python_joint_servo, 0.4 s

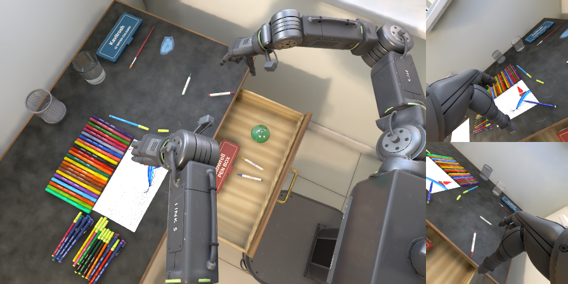R joints 32 74 -19 114 70 -72 29, 496 -359 918, 0 9 -100, 100 4 0, 61, tips 13 -11 103, 13 89 104, 5 36 63, -9 34 56, -18 32 50. L joints 122 11 -110 87 86 -69 77, 568 -28 1018, 0 0 -100, -100 0 0, 81, tips 13 10 103, 18 -89 104, 3 -90 105, -11 -90 102, -24 -88 86. Torso joints 614. Camera 394 84 1653, 11 -27 -96, -93 -37 0
right.servo_j([0.551, 1.297, -0.334, 1.993, 1.216, -1.263, 0.512])
right.gripper.move(0.061)
right.move_thumb(0.013, -0.011, 0.103)
right.move_index(0.013, 0.089, 0.104)
right.move_middle(0.005, 0.036, 0.063)
right.move_ring(-0.009, 0.034, 0.056)
right.move_little(-0.018, 0.032, 0.050)
left.servo_j([2.133, 0.200, -1.920, 1.524, 1.501, -1.203, 1.352])
left.gripper.move(0.081)
left.move_thumb(0.013, 0.010, 0.103)
left.move_index(0.018, -0.089, 0.104)
left.move_middle(0.003, -0.090, 0.105)
left.move_ring(-0.011, -0.090, 0.102)
left.move_little(-0.024, -0.088, 0.086)
torso.move(0.614)

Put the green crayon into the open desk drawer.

right.servo_j([0.793, 1.048, -0.579, 1.705, 1.097, -1.245, 0.410])
right.gripper.move(0.039)
right.move_thumb(0.013, 0.004, 0.098)
right.move_index(0.013, 0.071, 0.093)
left.servo_j([2.132, 0.200, -1.921, 1.525, 1.500, -1.202, 1.353])
